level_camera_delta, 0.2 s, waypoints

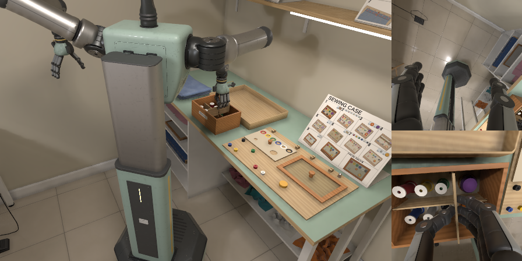R 165 793 1438, 4 100 -8, 54 -9 -84, 0, tips 0 -10 145, 23 7 146, 0 6 147, -23 6 146. L -640 547 1340, 0 100 0, 65 -1 76, 126, tips 0 76 145, 23 -74 147, 0 -74 147, -23 -74 147. Base. Camera 917, 1 56 83, 100 -2 0

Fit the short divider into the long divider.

R500506500501500500501t500511495i500495498m500491496r500494497 L500500500 B500500500
